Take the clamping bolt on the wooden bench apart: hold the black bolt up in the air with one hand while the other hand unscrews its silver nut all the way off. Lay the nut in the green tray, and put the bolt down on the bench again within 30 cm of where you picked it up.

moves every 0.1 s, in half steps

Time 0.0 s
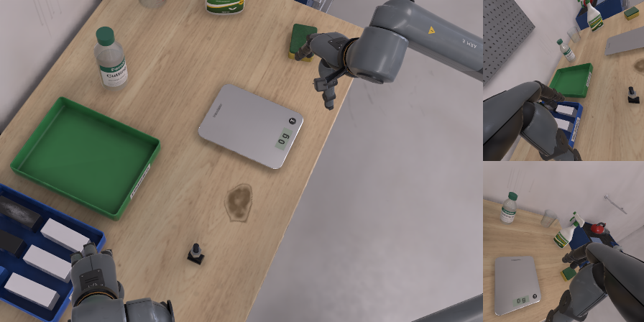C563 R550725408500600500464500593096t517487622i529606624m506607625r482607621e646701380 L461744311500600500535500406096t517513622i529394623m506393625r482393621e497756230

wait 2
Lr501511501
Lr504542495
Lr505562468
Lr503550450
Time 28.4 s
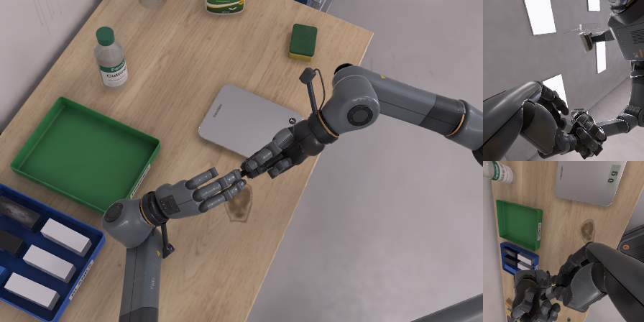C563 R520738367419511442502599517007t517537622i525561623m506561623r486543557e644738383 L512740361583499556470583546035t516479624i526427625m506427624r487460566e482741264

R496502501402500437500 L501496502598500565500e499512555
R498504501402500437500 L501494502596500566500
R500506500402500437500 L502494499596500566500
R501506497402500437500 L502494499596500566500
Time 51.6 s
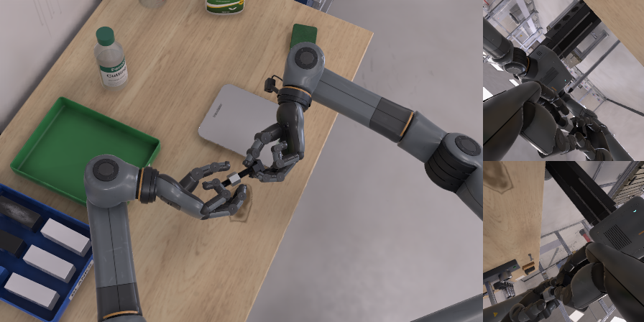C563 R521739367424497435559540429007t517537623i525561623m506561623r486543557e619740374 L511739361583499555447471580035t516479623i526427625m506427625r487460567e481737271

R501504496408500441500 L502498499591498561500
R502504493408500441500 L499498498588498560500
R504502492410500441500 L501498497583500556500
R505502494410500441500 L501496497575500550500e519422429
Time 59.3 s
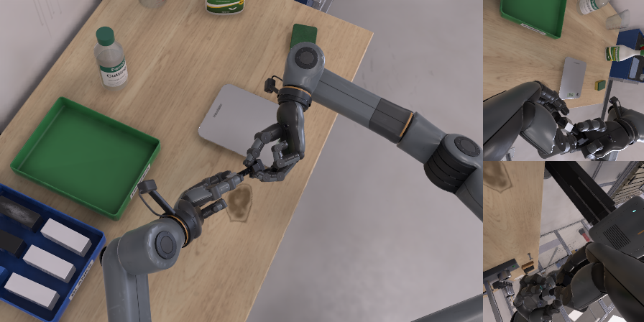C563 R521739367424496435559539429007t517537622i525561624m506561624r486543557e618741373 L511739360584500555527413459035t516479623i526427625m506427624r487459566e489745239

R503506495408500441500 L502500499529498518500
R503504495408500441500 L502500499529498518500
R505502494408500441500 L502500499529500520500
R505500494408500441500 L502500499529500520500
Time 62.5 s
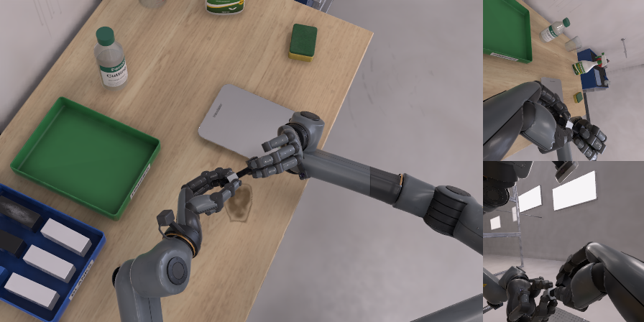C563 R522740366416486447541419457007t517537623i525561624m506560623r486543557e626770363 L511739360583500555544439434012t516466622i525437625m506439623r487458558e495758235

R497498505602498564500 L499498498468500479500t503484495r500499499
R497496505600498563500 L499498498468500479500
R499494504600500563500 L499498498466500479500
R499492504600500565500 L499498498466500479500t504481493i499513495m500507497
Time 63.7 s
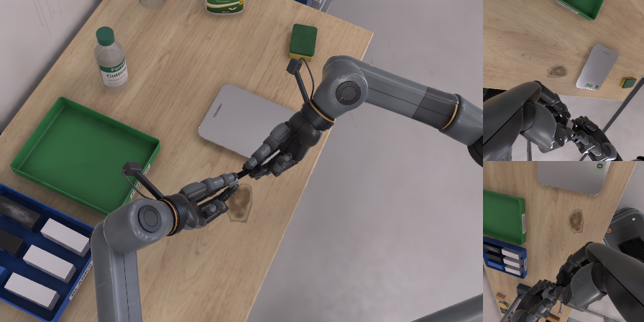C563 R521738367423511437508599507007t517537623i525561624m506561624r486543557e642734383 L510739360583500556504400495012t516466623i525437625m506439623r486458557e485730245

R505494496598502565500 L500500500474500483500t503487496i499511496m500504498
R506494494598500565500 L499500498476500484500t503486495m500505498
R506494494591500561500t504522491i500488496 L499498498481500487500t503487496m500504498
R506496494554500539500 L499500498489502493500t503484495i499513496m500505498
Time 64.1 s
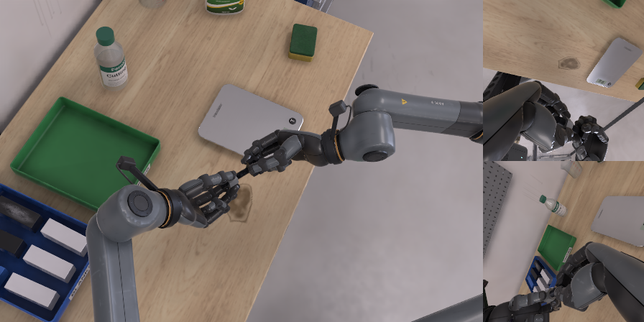C563 R521737367416515447467563570007t517537623i525561624m506561623r486543557e657734384 L510739360583500556491401514012t517466623i525436625m506439623r486458557e485722249

R505498494519500515500 Lt503480493i499515495m500507497
R501500497501500504500 L499502498500500500500t504478491m500508496
Lt504477491i499517494m500509496
Lt504480493i499515495m500508497
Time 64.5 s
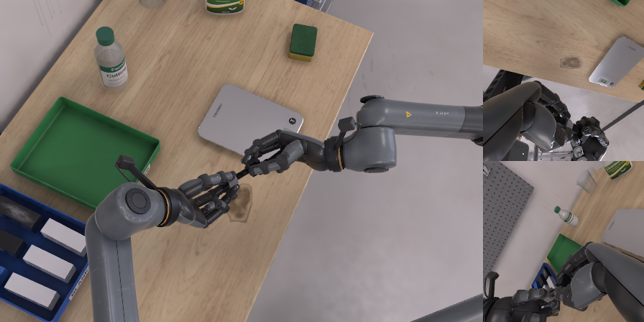C563 R521737367415513449460546579007t517537623i525561624m506561623r486543557e658735384 L510739359583500555489402517011t516466623i525437625m506440623r486458557e485722249

Lt503485495i499512496m500506498
R504498501496500499500 Lt501495498i500504499m500502499
R503498501490500495500 L500500500503500501500t500500499i500499500m500499500
R501498502474500483500 L500500500506500505500t500501500i500498500m500498500
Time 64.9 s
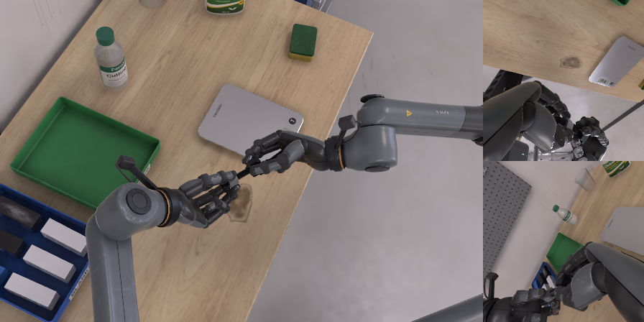C563 R522737367415513449461550577007t517537623i525561624m506561623r486543557e658735384 L510739360583500555489402516014t517468623i525436625m506440623r486458557e485722249

R499500503452500469500 L500498500510500505500t500501500i500498500m500497500
R497500503432500457500 L500498500516500510500t500502500i500498500m500497500
R497500503418500446500 L500500500519500513500t500506500i500495500m500494500r500501502e503520482
R497502503410500442500 L502500499524500516500t500510501i501492500m500491501r500501505
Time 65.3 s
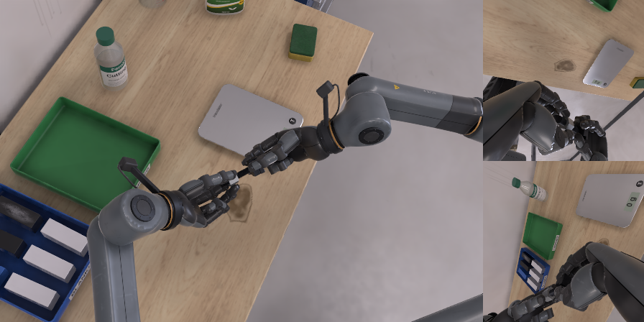C563 R521738367419513443483588545007t517537623i525561624m506561623r486543557e650733384 L510739360583500555496400506021t516471623i525432625m506435623r487458557e485726247

R498502501408498441500 L502498499527500519500i501495500r500501505
R498506501408498441500 L502498499529500520500r500501506
R498506501410500441500 L502498499531500519500r500501505
R500506500410500441500 L502498499531500519500
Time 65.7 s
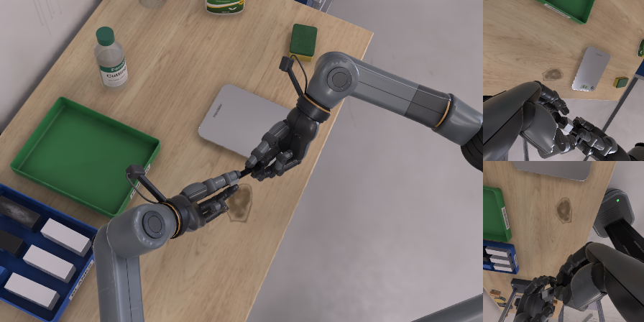C563 R521738368424507436526594479007t517537623i525561624m506561623r486543557e634734381 L511739360583500555510402484035t516479624i526427625m506428624r487460564e486735243

R499506498410500441500 L502500499530500522500r500500502
R501508497410500442500 L503500501530500522500m500499501
R501508496410500442500 L503500501531500519500
R503506495410500441500 L502500499531500519500
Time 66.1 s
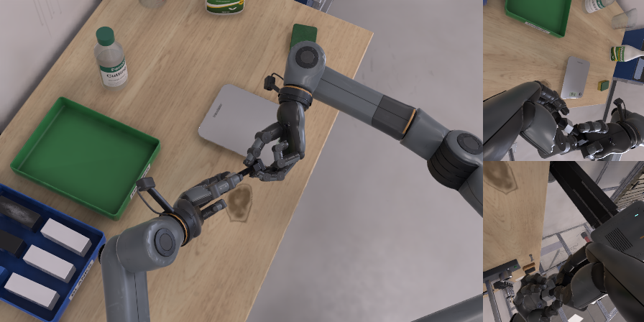C563 R521739367425496434558544431007t517537623i525561624m506561624r486543557e619739374 L511739360583500555525411462036t516479624i526427625m506427625r487460566e489743239

R502506493408500441500 L501500497531500519500e516534484
R502506493410500442500 L501500497529500520500
R504504492410500442500 L502500499529500520500
R505502494410500441500 L502500499531500519500
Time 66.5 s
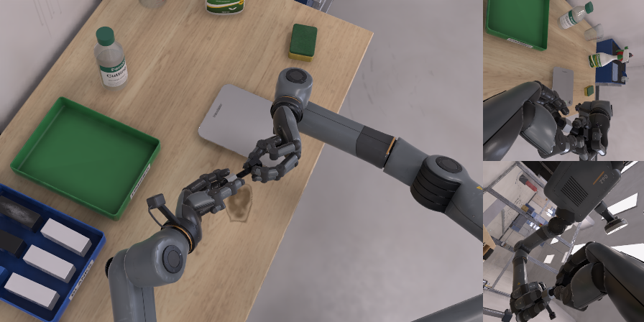C563 R521739366421488440560466428007t517537623i525561624m506561624r486543557e616753367 L511739360583500555538426444036t516479624i526427625m506427625r487460566e492751236

R507500496408500441500 L502500499531500519500
R506498494408500441500 L502500499531500519500
R506496494408500443500 L501500497531500519500
R505496494410502442500 L501502497529500520500
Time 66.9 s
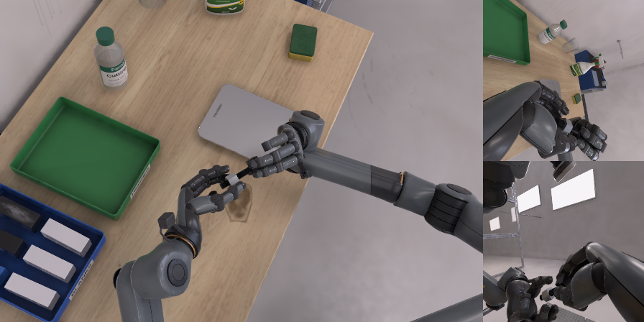C563 R522739366415488448530408473007t517537623i525561624m506561623r486543557e631775362 L511739360583500555547448429036t516479624i526427625m506427625r487460566e497762235

R503496495410502442500 L501502497529500520500
R503494495410502442500t502521491i500488496 L502500499529500520500
R503494495415502445500 L502500499529500518500
R503496495447502466500 L499500498518500511500
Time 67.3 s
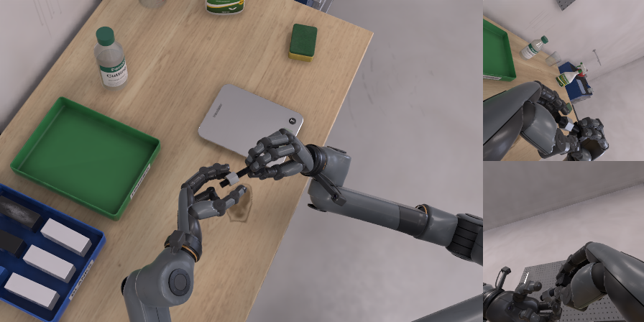C563 R522738366411494455488408536007t517537623i525561624m506561623r486543557e646789352 L511739359583500555553472420036t516479624i526427625m506427625r487460566e504773236

hold
hold
hold
hold
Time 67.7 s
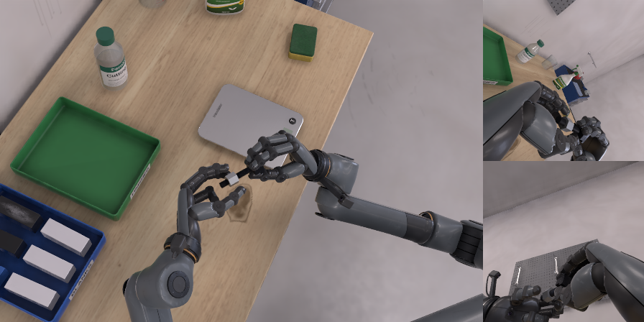C563 R522738366410495456483412544007t517537623i525561624m506561623r486543557e648790350 L511739359583500555554475419036t516479624i526427625m506427625r487460566e505775236

hold
R501500497
hold
hold
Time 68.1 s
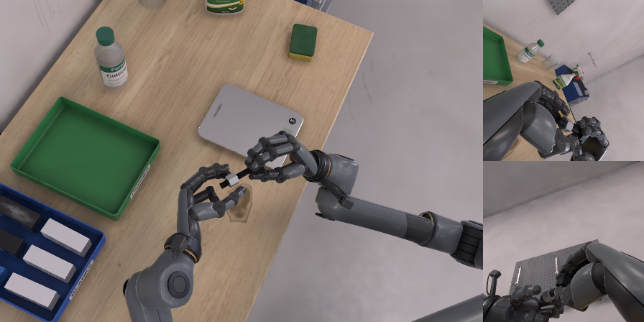C563 R523738365410495456484412544007t517537623i525561624m506561623r486543557e648791350 L511739359583500555554475419036t516479624i526427625m506427625r487460566e505775236

hold
hold
R500500500503498501500 L503500501499500498500t500494500i499507500m500506500
R501500502505498503500 L503500501497500499500t500488500i499512500m500512500
R501500502506500505500 L501500502497500499500t501495499i500503499m500503499
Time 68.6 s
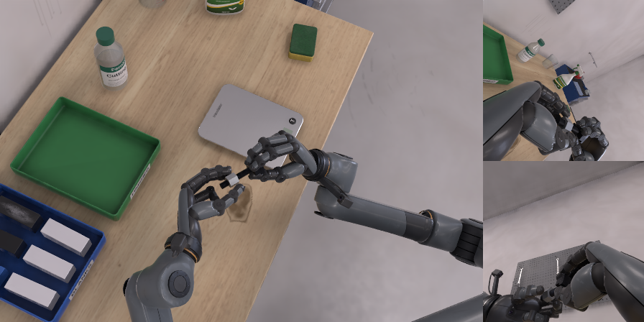C563 R522738365411495455484411542007t517537623i525561624m506561623r486543557e647790351 L511739359583500555553474420024t516474624i525433625m506433625r487460566e505774236

R500500500506500505500 L500498500497500499500t502486496i499507498m500507497r500500498
R502498499506500505500 Lt500497500i500504500m500504500r500500501
R502498499508500504500 L501500497497500499500t500504501i500501501m500503501r500500501
R500500500508500504500 Lt500498500i500501500m500500499r500500501
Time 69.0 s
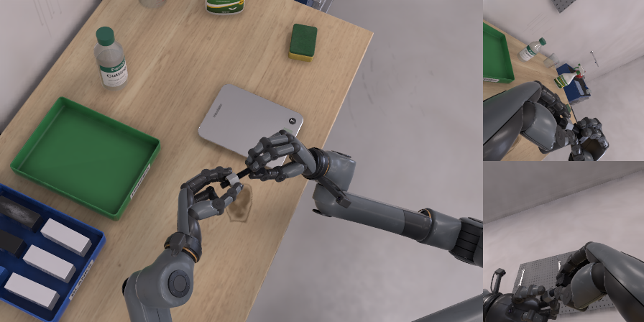C563 R523738366411494455487408537007t517537623i525561624m506561623r486543557e647789352 L511739359583500555553472420017t517471624i525436625m506438625r487460567e504773236

R500500500511500507500 L502500499497500497500t502484495i500506498m500504497r500500497
R500500500533500523500 L501498502489500493500t503474490i499512495m500510495
R498502501558500538500 L501498502481500487500t503476490i499513495m500511495r500500497
R497502503577498551500 L498500501474500483500t503475490i499516494m500513494r500500497
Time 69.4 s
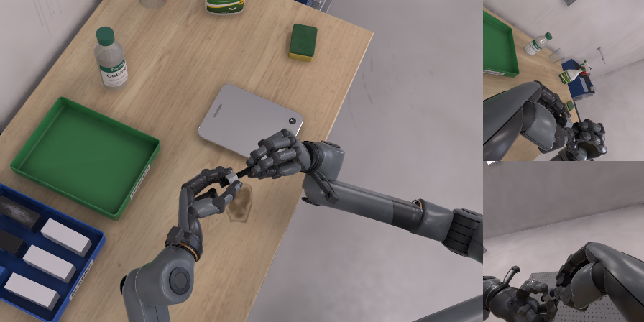C563 R522739366412490453507401508007t517537623i525561624m506561623r486543557e642786355 L511739359583500555551461423012t517466622i525437624m506438623r487460563e502770235

R497504503588498560500 L498500501469500481500m500513495r500500497
R497502503596498564500 L498498501466500479500r500500497
R497500503595498562500 L498498501466500477500t504475490i499515495r500500497
R497498505595498562500 L499496498467500477500e473444502
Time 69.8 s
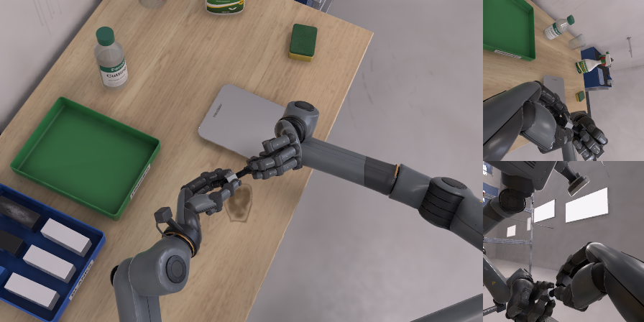C563 R522740366417486446544424453007t517537623i525561624m506561623r486543557e624768364 L511739360583500555544438434012t516467623i525437624m506439623r487460560e495759235

R497496505597500561500 L499498498468500479500t504476490i499514495m500511495r500499498
R499496503597500561500 L499498498466500479500t504477491i499513495r500499498
R499494504597498561500 L500496500466500479500t504480493i499512496m500509496
R499492504595498562500 L500498500468500479500r500499499
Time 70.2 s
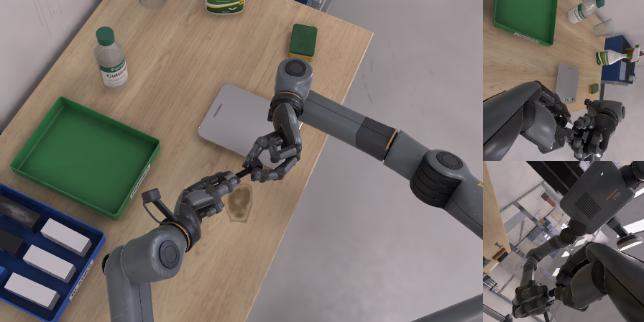C563 R521740367423491437564497423007t517537623i525561624m506561623r486543557e613746368 L510739359583500556532418452012t516467623i525437624m506439624r487459557e490748237

R499492504595498562500 L500498500468500479500t504479492m500510496
R501494504595500562500 L500500500466500479500r500499499
R503492501595500562500 L500500500466500479500
R503492501596500564500 L500500500468500479500
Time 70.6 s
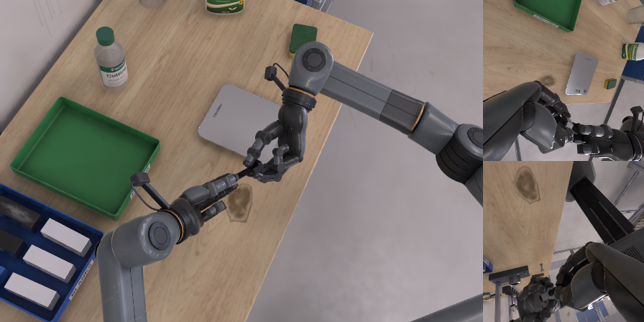C563 R521739367425503434542579456007t517537623i525561624m506561624r486543557e624736377 L510739359583500556515404477012t517467623i525437624m506439624r486457556e487739241

R502492499595500562500 L500498500468500479500
R504492499595500562500 L500500500468500479500
R503492497595500562500e591486522 L499500498468500479500
R505494496594500565500 L500500500471500480500
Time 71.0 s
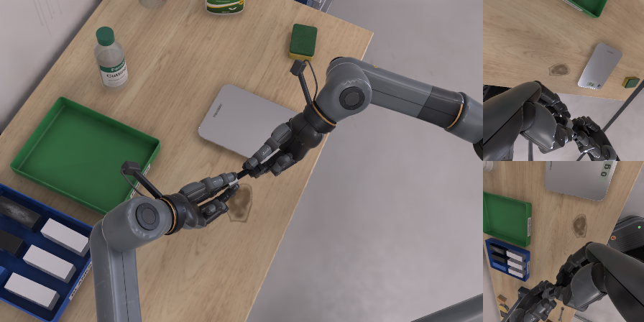C563 R521738368422513439499597523007t517537623i525561624m506561624r486543557e642732383 L510739359583500556499400501012t517467623i525437625m506439624r486457556e485730245

R507494496593500563500 L500498500474500483500
R507496496593502563500 L500498500477500486500e499460515
R506496494586500561500 L499500498481500487500
R506496492554498539500 L499500498t502480493m500509496
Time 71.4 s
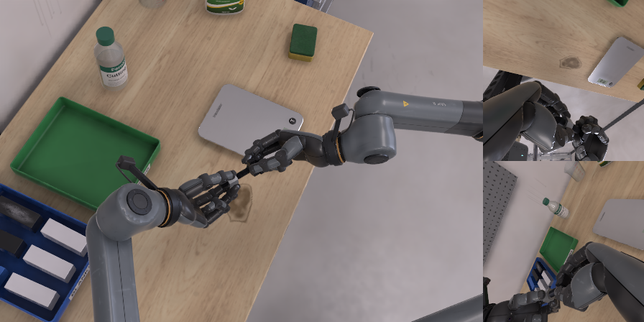C563 R522738367416514448463555575007t517537623i525561624m506561624r486543557e657732384 L510739360583500556489402517012t517467623i525437625m506440624r486457556e485722249

hold
L497500499500500500500
Lt502483494i499511496m500507497
Lt502486495i499509497m500506497
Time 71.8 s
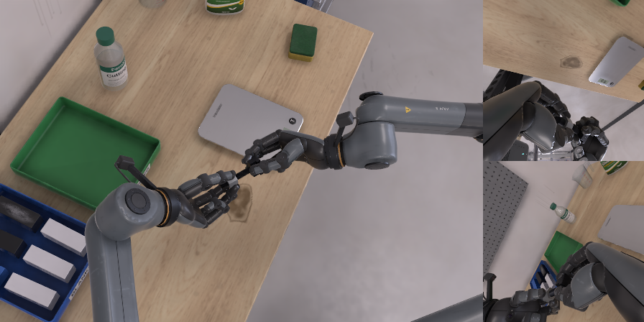C563 R521737367416514448462552577007t517537623i525561624m506561624r486543557e658732384 L510739359583500556489402517012t517467623i525437624m506440624r486457556e485721249

R502498499496500499500t504521491i500488495m499491495 Lt501495499i500503499m500502499
R502498499490500495500 L500500500503500501500t500501500i500499500m500499500
R501500502474500483500 L500500500506500505500t500501500i500499500m500499500
R499500504453502471500 L500500500511500507500t500501500i500498500m500498500
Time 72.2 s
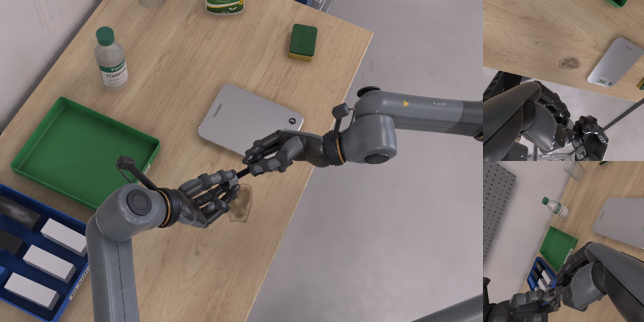C563 R522738367417514447467565569007t517537622i525561624m506561623r486543557e657732384 L510739360583500556491401514016t517469623i525435625m506439624r486457556e485722249

R499500503432502457500 L500500500516500510500t500502500i500498500m500497500
R497500503418500446500 L502498499521500512500t500506500i500495500m500494500r500501502
R497502503410498441500 L502498499526500517500t500509501i501492500m500491501r500501505
R496504501410498441500 L500500500529500520500r500502506e505534477
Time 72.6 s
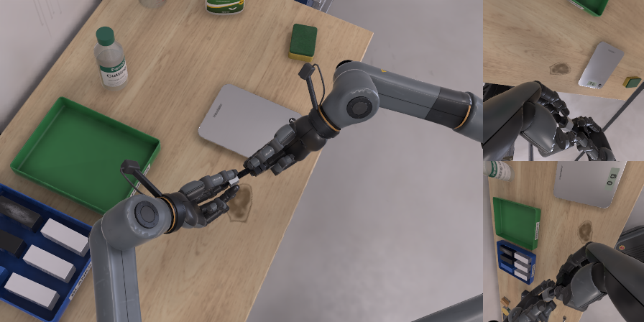C563 R521738368422512439502599517007t517538622i525561624m506561623r486543557e646731384 L510739360583500556502400497030t517476624i526428625m506431624r487459560e485729246

R498504501410500441500 L502500499530500522500i500498500m500495501r500502506
R500504500408500441500 L502498499532500521500m500498500r500501505
R500506500410500442500 L502498499532500521500r500500504
R499506498410500441500 L502500499532500521500
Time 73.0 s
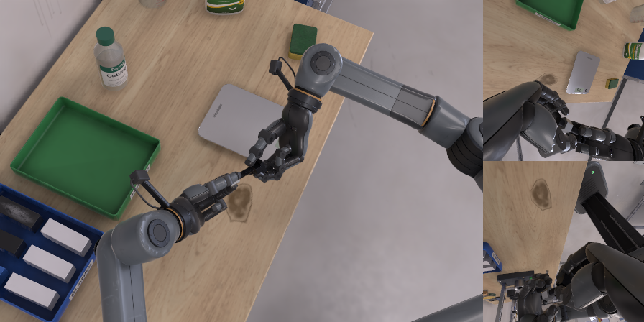C563 R522738368425503434543578455007t517538622i525561624m506561623r486543557e629734379 L510739360583500556518405474035t517479624i526427625m506428624r487460566e487737241

R499506498410500441500 L502500499532500521500
R501508496408500441500 L502500499534500521500
R503506495410500441500 L502500499534500521500
R503506495409500439500 L502500499532500521500
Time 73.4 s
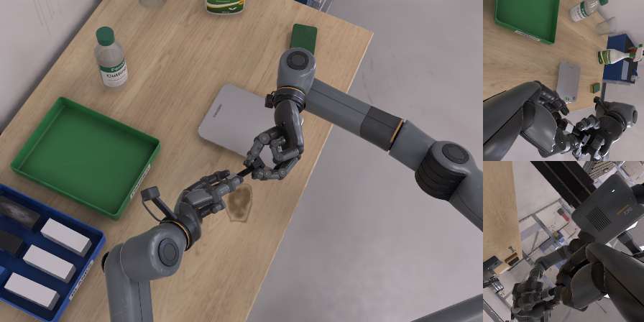C563 R522739367424493435563519425007t518538622i525561623m506561623r486543557e615742370 L510739360583500555530417454035t517479624i526427625m506428624r487460566e490747238

R503506495410500441500 L502498499532500521500
R505504494410502441500 L502500499532500521500e519542488
R506502494408502441500 L502500499534500521500
R506498494408500443500 L504500499534500521500
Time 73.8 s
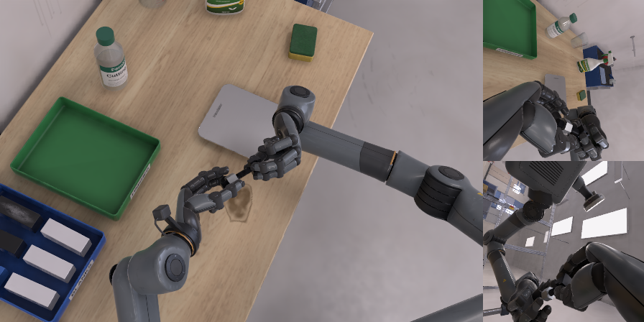C563 R522740367419487443550434444007t518537622i525561623m506561623r486543557e620760367 L511739360583500555544439434035t517479624i526427625m506428624r487460566e494757235

R506498494410500442500 L502500499532500521500
R505498494410502442500 L501502497532500521500
R504496492410502441500 L501502497532500521500
R505494494410502442500 L501500497531500519500
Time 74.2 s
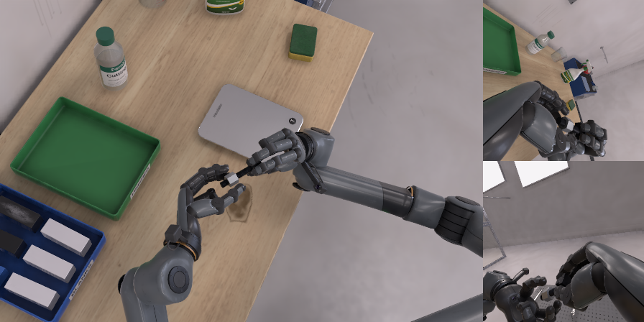C563 R522739366413490451510401502007t517537622i525561623m506561623r486543557e637780360 L511739359583500555552464422035t517479624i526427625m506428624r487460566e501768235

R503494495410502441500 L501500497531500519500
R503496495415502445500 L500500500529500518500
R503496495447502466500 L500502500516500512500
R503498497481502487500
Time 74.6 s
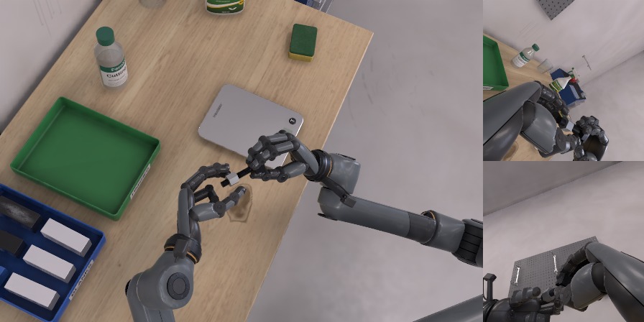C563 R523738366411495456480415548007t517537622i525561623m506561623r486543557e648790351 L511739359583500555555483418035t517479624i526427625m506428624r487460566e507778238

R499500498
hold
hold
hold
R500498500505500503500 Lt500493500i499506500m500505500
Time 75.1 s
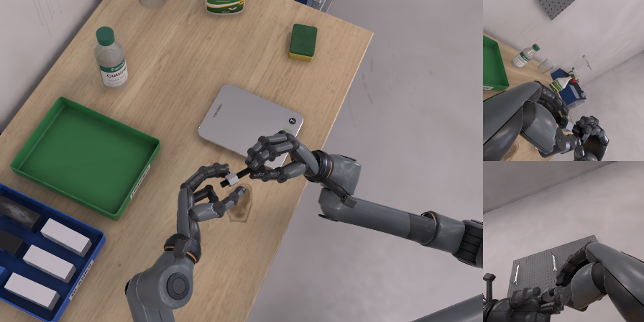C563 R523738366410496456480415549007t517537622i525561623m506561623r486543557e649791351 L511739359583500555555482418035t517479624i526427625m506428624r487460566e507778237

R500498500508498506500t502520492i500488496m499492497 L500498500499500498500t500488500i499512500m500511500
R500498500508498506500 Lt500494500i499506500m500506501
R500500500506500505500 L500500500499500498500t500491498i500505499m500504499r500500499
R499500498506500505500 L502500499497500499500t502481494i499509497m500507497r500500497
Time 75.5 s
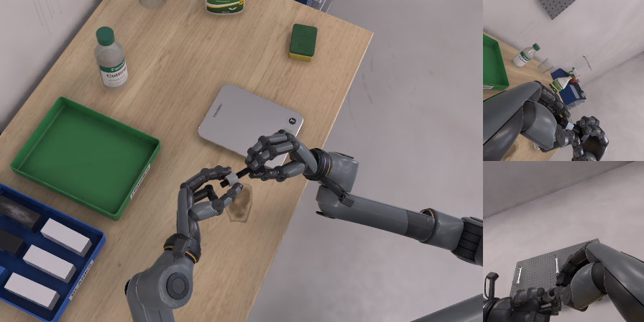C563 R523738366411495455483412544007t517537622i525561624m506561623r486543557e648790352 L511739359583500555554482418017t517469624i525436625m506436625r487460566e507778237

R499498498508500506500 L502500499497500499500t502479493i499511497m500509496
R500498500508500506500 L500500500497500499500r500500497
R502500499511500507500 L500500500497500497500i499513496m500508497r500500497
R500500500532498521500 L500500500489500493500r500500497
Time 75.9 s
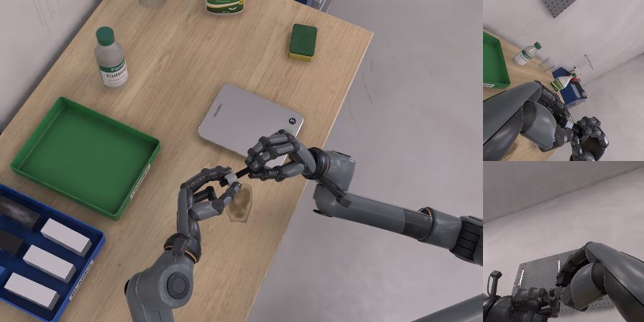C563 R522738366411494455486409539007t517537622i525561624m506561623r486543557e647789352 L511739359583500555554480419013t516466623i525436625m506438624r487460563e506777237

R500502500558498538500 L502498499479500488500t503483494i499512496m500507497r500500497e475460487
R499504503577500551500 L500498500474500483500t503484495i499511497m500506498r500500497
R497504503590500559500 L498500501469500481500i499510497m500505498
R497502505595498562500 L498498501466500477500t503485495r500499498
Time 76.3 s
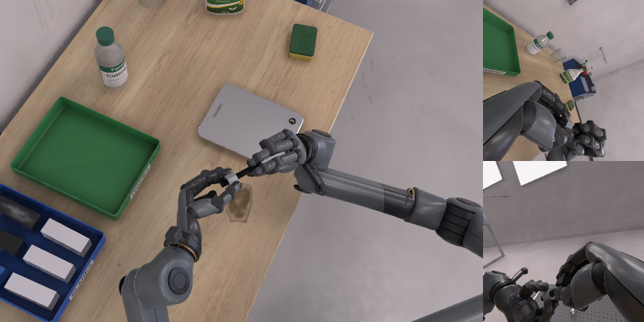C563 R522739366414488450521403486007t517537622i525561624m506561623r486543557e635779360 L511739359583500556550458424013t516467623i525436625m506439624r487460559e500767235

R497500505596498564500 L500498500466502477500t503486496m500505498
R497498505598498565500 L500498500466500477500t503487496i499509497r500499499
R497496503598500563500 L498498501466500477500m500504498r500499499
R497494503597500561500 L497498499466500477500t503485495m500505498r500499499
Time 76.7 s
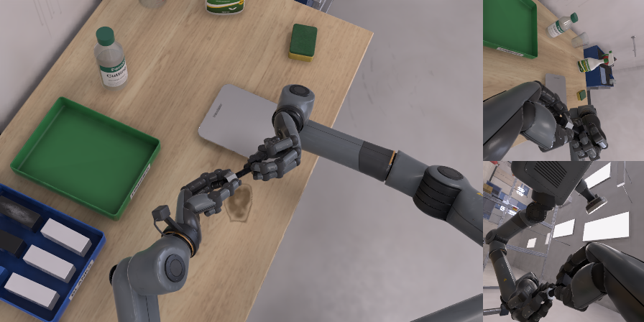C563 R522740367420487441557454432007t517537622i525561624m506561623r486543557e618757367 L510739359583499555541432438013t516467623i525437625m506439624r487458557e494756235

R499494503597498561500 L499498498466500477500t503483495i499510497r500499499e476444512
R501492504597498561500 L500498500466500477500t504481493i499511496m500506497
R501492504597500561500 L500498500464500478500
R501492504598500563500 L500498500464502478500
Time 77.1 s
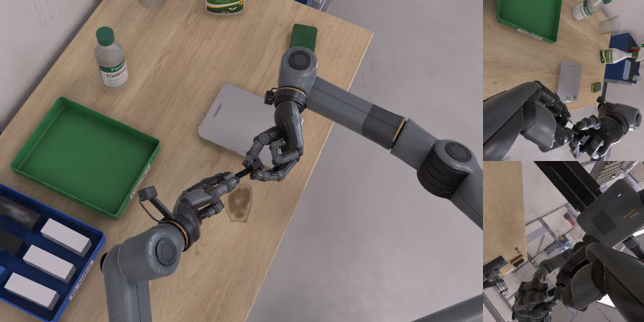C563 R521739367424496435559536428007t517537622i525561624m506561623r486543557e617740373 L510739359583499556527413459013t516467623i525437625m506439623r486457556e489745238

R503494501598500563500 L500498500466502477500t504481493i499512496m500507497
R503492501595500562500t503522491i499486495m499489496 L498500501466500477500t504480493i499514496m500508497
R502492499595500562500 L498500501466500477500t504479492i499514495
R504492499596500564500 L500498500466500479500
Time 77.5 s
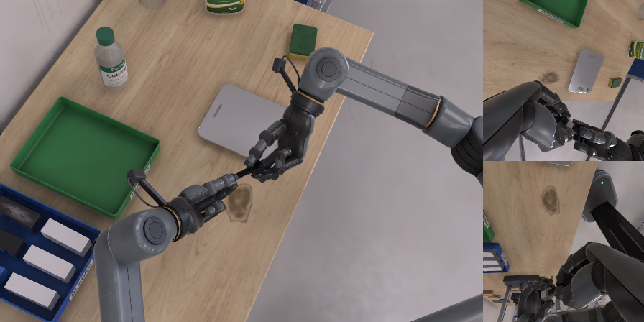C563 R521738368424507436527594478007t517537622i525561624m506561624r486543557e634734381 L510739359583499555510402483012t517466623i525436625m506439623r486457556e486735242

R504492499596500564500 L500498500466500479500t503480493i499514495
R505494496596500564500e585490515 L500500500469500481500t503486496i499510497m500504499e494450521
R505494496596500564500 L500500500471500482500t503487496
R506494494594500565500 L499500498476500483500m500503498
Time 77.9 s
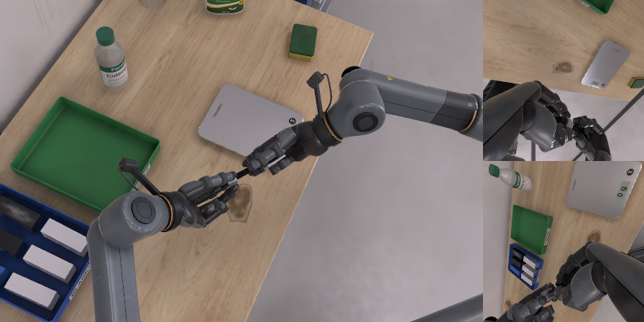C563 R521738368419514443482586547007t517537623i525561624m506560624r486543557e651732384 L510739359583500555496400507012t517467623i525436625m506439624r486457556e485725247

R506496492586500561500 L499500498481500485500t502487496m500503498
R506498492555500541500 L499502498489500491500
Lt502485495i499511497m500504499
R501498497503500503500 Lt502487496i499509497m500503499
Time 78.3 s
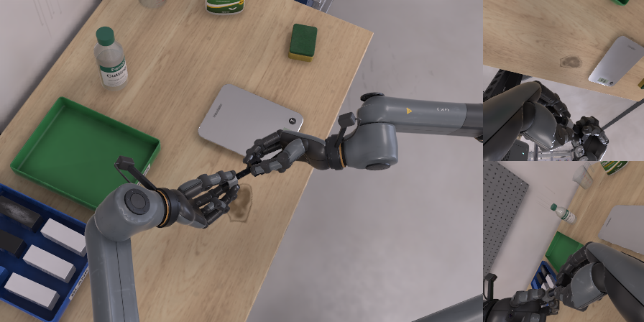C563 R522737367415513448461551577007t517537623i525561624m506560624r486543557e659732384 L510739359583499555488402516013t517467623i525436625m506439623r486457556e485721249

Lt502485495i499510496m500504498
R501498497498500501500 Lt502487496i499510497
Lt502491497i499507498m500502499
R502498499496500499500 Lt501497499i500502500m500501500
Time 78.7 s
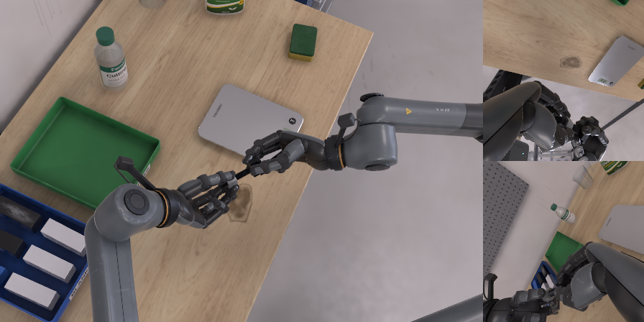C563 R522737367415513449461551577007t517537623i525561624m506560624r486543557e659732384 L510739359583499555488402516013t517467623i525436625m506439623r486457556e485721249

R503498501490500495500 L500500500501500502500t500501500i500499500m500499500
R501498502474500483500 L500500500506500505500i500499500m500498500
R499498503452500469500 L500498500511500507500t500501500i500498500m500498500
R497500503432500457500 L500498500516500510500t500502500i500497500m500497500
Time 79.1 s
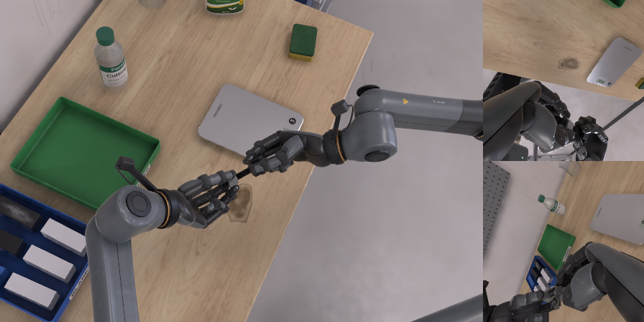C563 R522737367417513446469570565007t517537623i525561624m506560624r486543557e656732385 L510739359583500555491401512017t517469623i525434625m506438623r486457556e485723248

R497500503418500446500 L502500499521500514500t500507500i501495500m500494501r500501502
R497502503410500442500 L502500499526500517500t500509500i501493500m500491501r500501505
R499502503410498441500 L500498500529500520500i500495500r500502506
R499506503408498441500 L502498499532500521500i500498500r500502506e506534479
